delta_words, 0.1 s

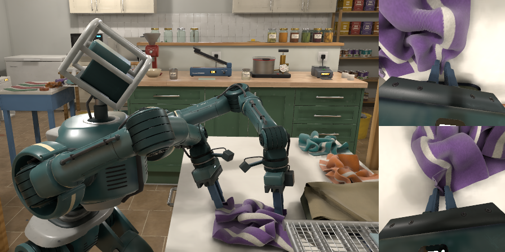R 88 495 904, 35 92 -16, -34 -3 -94, 15. L 250 495 859, 12 99 -9, 39 3 92, 13. Base. Camera 1312, 0 28 96, 100 0 0

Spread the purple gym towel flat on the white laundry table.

R down 5 near 1 tipleft 1 close 7 L right 1 down 7 away 2 tipaway 1 close 5 B500500500
